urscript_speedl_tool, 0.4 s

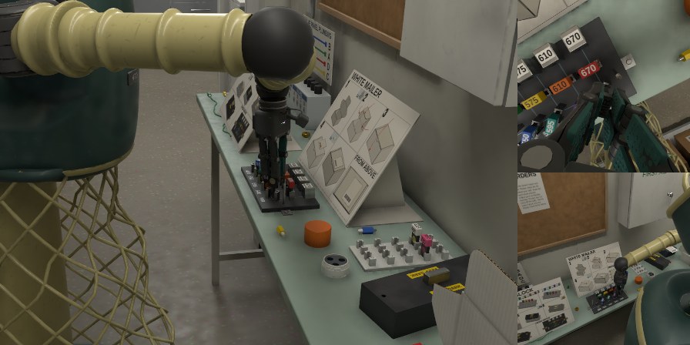R 48 588 1449, 3 100 -3, -55 0 -84, 12. Camera 1532, 1 38 92, 100 -2 0

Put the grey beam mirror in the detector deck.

speedl(in_tool([0.002, 0.004, 0.017, -0.02, -0.05, 0.00]), a=5)
rq_move(254)
